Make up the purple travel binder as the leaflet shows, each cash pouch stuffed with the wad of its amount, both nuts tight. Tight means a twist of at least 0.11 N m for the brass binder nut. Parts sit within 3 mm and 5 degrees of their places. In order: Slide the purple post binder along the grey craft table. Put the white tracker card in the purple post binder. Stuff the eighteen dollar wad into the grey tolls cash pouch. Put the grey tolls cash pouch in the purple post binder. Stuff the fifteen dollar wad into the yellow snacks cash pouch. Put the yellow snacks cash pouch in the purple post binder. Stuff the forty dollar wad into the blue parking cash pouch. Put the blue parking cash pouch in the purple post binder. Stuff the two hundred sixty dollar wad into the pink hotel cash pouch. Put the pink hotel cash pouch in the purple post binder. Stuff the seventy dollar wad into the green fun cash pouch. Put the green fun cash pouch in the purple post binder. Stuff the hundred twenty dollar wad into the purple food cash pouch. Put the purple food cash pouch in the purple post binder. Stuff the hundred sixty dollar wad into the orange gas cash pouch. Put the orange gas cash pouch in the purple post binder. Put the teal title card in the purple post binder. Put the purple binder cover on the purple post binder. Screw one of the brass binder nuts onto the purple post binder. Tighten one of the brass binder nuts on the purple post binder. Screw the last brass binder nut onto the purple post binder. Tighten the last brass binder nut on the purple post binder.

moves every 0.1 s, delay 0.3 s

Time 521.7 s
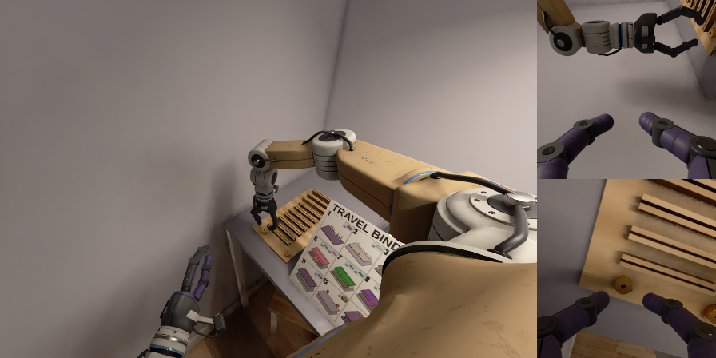C539 R495651372500600500585500447031t500476646i500523647e535557346 L462608316514500599500600500024t500520646i500480646e413602208 E460539

R499503498500496500500
R499506498500494500500
R499509499500492501500
R499511499500493501500
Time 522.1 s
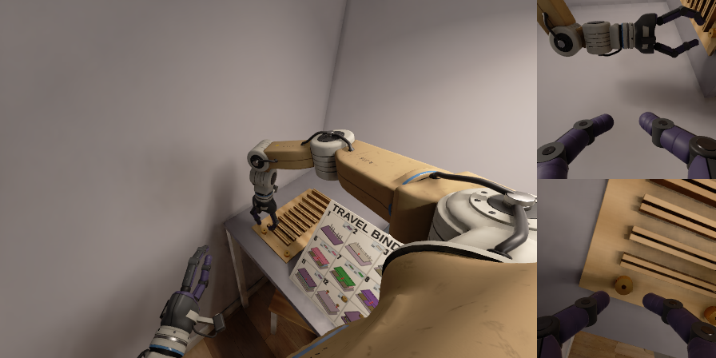C539 R495652372500600500586500449031t500476646i500523647e534558346 L462608316514500599500600500024t500520646i500480646e413602208 E460539

R499512499500495500500
R500511498
R500508498
R501504498
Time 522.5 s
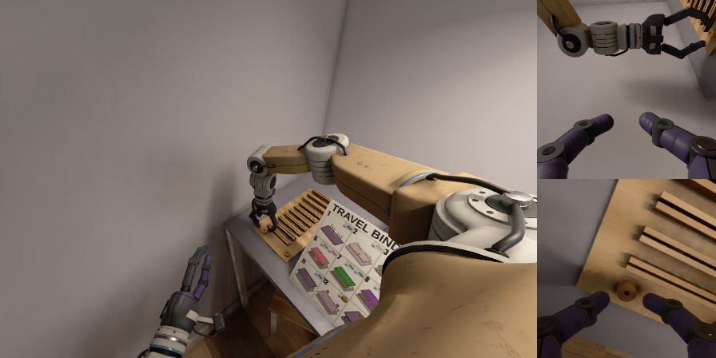C539 R494657373500600499590500457031t500476646i500523647e531560344 L462608316514500599500600500024t500520646i500480646e413602208 E460539

hold
hold
hold
Rt500506500i500495500
